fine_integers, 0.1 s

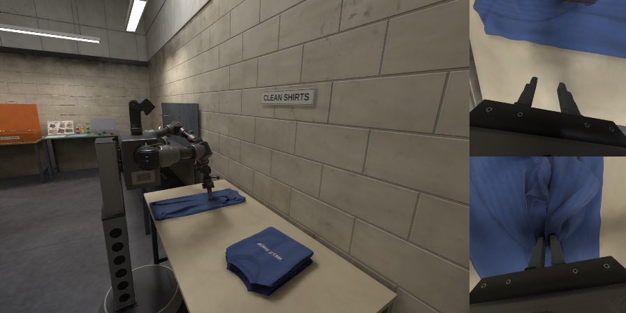R 520 5 34, 8 -26 -96, -2 -97 26, 12. L 546 216 129, 13 -9 -99, -98 14 -14, 41. Base. Camera -88 -1366 722, 50 83 -24, 86 -51 2
51992,512,3410,28743,-113,1130,1184,54580,21562,12932,-20231,23378,-2441,4092,0,0,0

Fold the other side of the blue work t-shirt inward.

51943,842,3491,28741,-112,1127,2362,51832,23745,12914,-20633,23211,-1993,4092,-2,0,1
